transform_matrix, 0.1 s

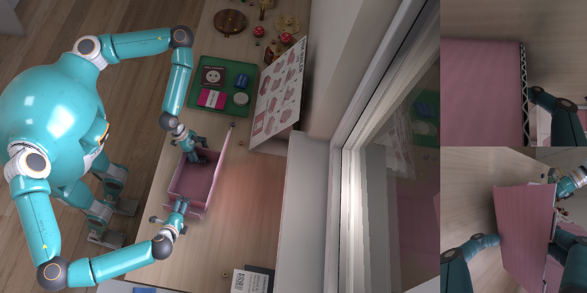R 512 -153 891, 4 80 -60, 2 60 80, 43, tips 0 -29 127, 12 32 131, -12 32 131. L 521 102 833, 60 -3 -80, 3 100 -1, 4, tips 0 12 128, 12 -10 130, -12 -10 130. Base. Camera 725 -656 2234, -10 50 -86, 97 24 3
right matrix: -0.999 0.019 0.039 0.512 0.043 0.596 0.802 -0.153 -0.008 0.803 -0.596 0.891; gripper: 0.043; thumb: 0.000 -0.029 0.127; index: 0.012 0.032 0.131; middle: -0.012 0.032 0.131
left matrix: -0.802 0.034 0.597 0.521 0.024 0.999 -0.025 0.102 -0.597 -0.006 -0.802 0.833; gripper: 0.004; thumb: 0.000 0.012 0.128; index: 0.012 -0.010 0.130; middle: -0.012 -0.010 0.130
base: 0.000 0.000 0.000

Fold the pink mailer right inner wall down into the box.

right matrix: -0.999 0.020 0.038 0.512 0.043 0.555 0.831 -0.141 -0.004 0.831 -0.556 0.894; gripper: 0.050; thumb: 0.000 -0.035 0.134
left matrix: -0.784 0.034 0.620 0.522 0.026 0.999 -0.022 0.104 -0.620 -0.001 -0.785 0.821; gripper: 0.000; thumb: 0.000 0.005 0.125; index: 0.012 -0.005 0.127; middle: -0.012 -0.006 0.127
